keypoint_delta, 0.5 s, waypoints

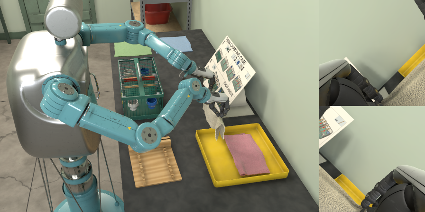R 254 843 1064, 23 97 5, 95 -24 21, 0, tips 16 37 124, 22 51 126, 4 46 124. L 225 843 1240, 24 97 3, -97 24 -11, 0, tips 16 -35 125, 22 -51 126, 3 -49 126. Base. Camera 1855, 0 60 80, 100 1 0

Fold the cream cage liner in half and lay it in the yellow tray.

R499500500501499500501499500t504535482i496476487m502491494 L499500500501499501501499501t504463482i496526486m503512492 B507400500
